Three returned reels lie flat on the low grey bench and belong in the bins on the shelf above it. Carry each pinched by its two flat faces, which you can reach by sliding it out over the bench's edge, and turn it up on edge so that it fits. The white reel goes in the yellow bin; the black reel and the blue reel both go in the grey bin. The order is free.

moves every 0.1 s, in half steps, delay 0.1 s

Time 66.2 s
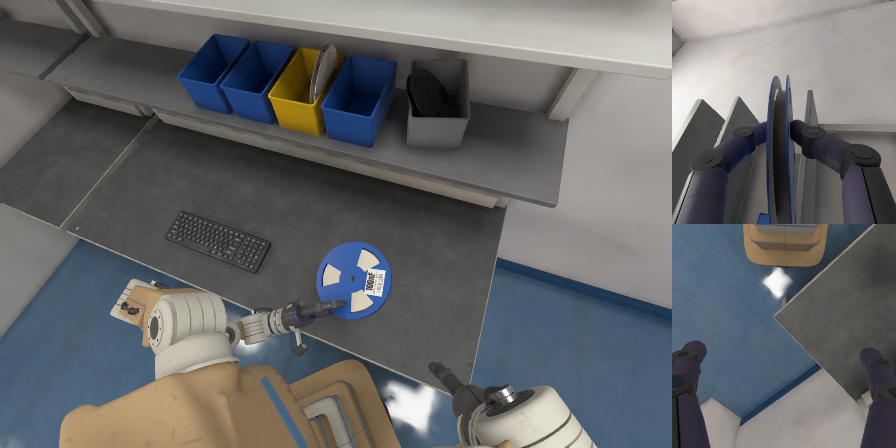C562 R527630240500600500463500593126t500426646i500574647e501564183 L482676298594469515529595513007t500510645i500487646e371663297

L514414571486494476500e514502527
L515420574484494476500e517508519
L515420576480494474500e520516514
L519420578479494473500
L524424574477494472500
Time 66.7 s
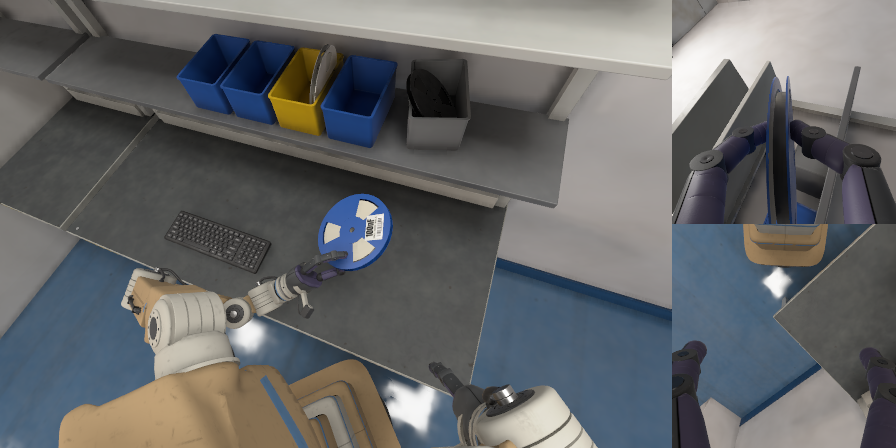C562 R527630240500600500463500593126t500426646i500574647e502563183 L487655318584453525549587500007t500510645i500487646e376665303

L528430570474494473500
L529432568472494472500
L528438558472494472500
L531440551471494471500
L535444539472494472500
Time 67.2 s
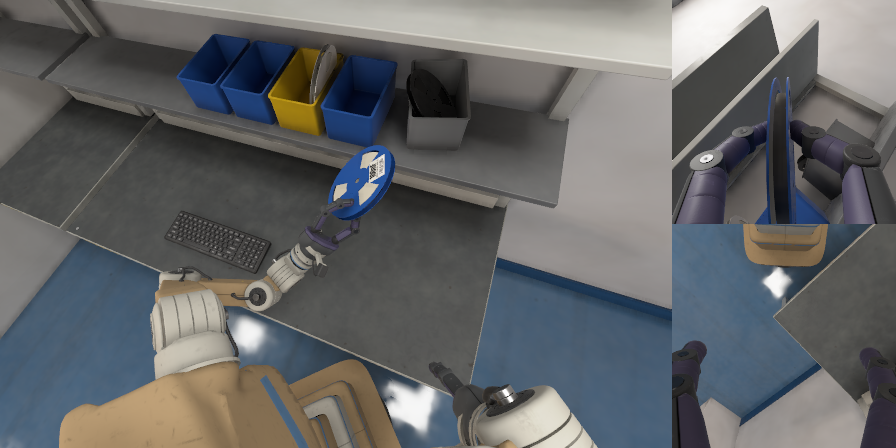C562 R527630240500600500463500593126t500426646i500574647e502563183 L493639335571442539567572485007t500510645i500487646e387674304

L536448530474494473500
L534450520471494474500
L532450512470494476500
L532450505470496476500
L531450502469496477500
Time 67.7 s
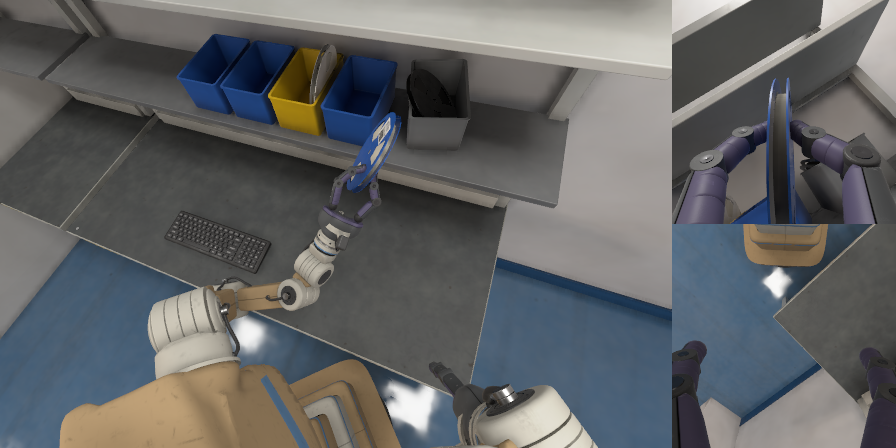C562 R527630240500600500463500593126t500426646i500574647e501563183 L502624345552439561585545473007t500510645i500487646e419689297

L532450498468496479500
L528450496467498481500
L524448495466500480500
L521446496466500480500e632470453
L514448499466500482500i500540472
